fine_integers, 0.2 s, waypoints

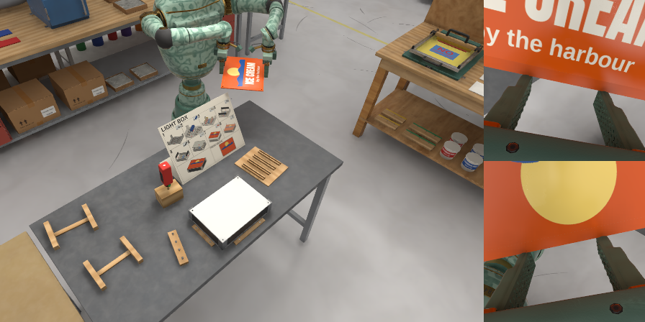R 398 -27 306, -2 -2 -100, 77 -63 -1, 66. L 547 151 308, 1 3 -100, -77 63 1, 66. Base. Camera 1725 -918 1305, -53 43 -73, 58 81 5
39835,-2684,30632,28322,13419,-476,6639,54679,15140,30834,-13362,28157,302,6631,0,0,0

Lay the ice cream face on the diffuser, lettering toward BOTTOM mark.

40129,-2233,30812,28323,13570,-113,6642,54304,14558,30906,-13681,28251,150,6563,158,4453,-618
